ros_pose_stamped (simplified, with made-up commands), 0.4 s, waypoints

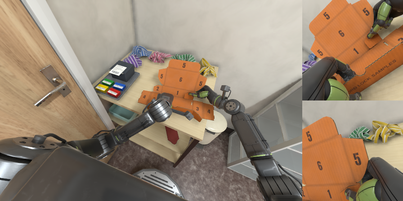R 596 -33 841, 0 89 -47, 100 0 -1, 0, tips 17 38 123, 17 56 124, 6 45 63, -10 43 56, -22 42 51. L 455 70 832, 20 3 -98, -98 -5 -20, 18, tips 15 -30 125, 24 -63 126, 6 -63 125, -10 -40 67, -21 -39 60. Base. Camera 93 26 1335, 59 22 -78, 35 -94 0
right_pose: {position: {x: 0.5957, y: -0.0325, z: 0.8414}, orientation: {x: -0.607, y: -0.603, z: -0.364, w: 0.367}}
right_gripper: {position: 0.0000}
right_thumb: {thumb_x: 0.0168, thumb_y: 0.0378, thumb_z: 0.1228}
right_index: {index_x: 0.0174, index_y: 0.0557, index_z: 0.1243}
right_middle: {middle_x: 0.0063, middle_y: 0.0450, middle_z: 0.0627}
right_ring: {ring_x: -0.0102, ring_y: 0.0429, ring_z: 0.0558}
right_little: {little_x: -0.0219, little_y: 0.0418, little_z: 0.0511}
left_pose: {position: {x: 0.4549, y: 0.0698, z: 0.8319}, orientation: {x: -0.723, y: 0.683, z: -0.064, w: 0.080}}
left_gripper: {position: 0.0184}
left_thumb: {thumb_x: 0.0150, thumb_y: -0.0298, thumb_z: 0.1245}
left_index: {index_x: 0.0236, index_y: -0.0634, index_z: 0.1256}
left_middle: {middle_x: 0.0062, middle_y: -0.0631, middle_z: 0.1252}
left_ring: {ring_x: -0.0098, ring_y: -0.0402, ring_z: 0.0665}
left_little: {little_x: -0.0209, little_y: -0.0389, little_z: 0.0597}
base: {forward: 0.0000, left: 0.0000, turn_left: 0.000}

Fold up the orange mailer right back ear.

right_pose: {position: {x: 0.5953, y: -0.0320, z: 0.8394}, orientation: {x: -0.608, y: -0.604, z: -0.364, w: 0.366}}
right_thumb: {thumb_x: 0.0128, thumb_y: 0.0511, thumb_z: 0.1177}
right_index: {index_x: 0.0187, index_y: 0.0415, index_z: 0.1184}
right_middle: {middle_x: 0.0063, middle_y: 0.0444, middle_z: 0.0636}
right_ring: {ring_x: -0.0103, ring_y: 0.0432, ring_z: 0.0554}
right_little: {little_x: -0.0215, little_y: 0.0416, little_z: 0.0516}
left_pose: {position: {x: 0.4548, y: 0.0691, z: 0.8299}, orientation: {x: -0.723, y: 0.683, z: -0.064, w: 0.079}}
left_gripper: {position: 0.0078}
left_thumb: {thumb_x: 0.0150, thumb_y: -0.0358, thumb_z: 0.1245}
left_index: {index_x: 0.0236, index_y: -0.0574, index_z: 0.1256}
left_middle: {middle_x: 0.0062, middle_y: -0.0581, middle_z: 0.1252}
left_ring: {ring_x: -0.0099, ring_y: -0.0401, ring_z: 0.0669}
left_little: {little_x: -0.0205, little_y: -0.0389, little_z: 0.0597}
base: {forward: 0.0000, left: 0.0001, turn_left: 0.000}
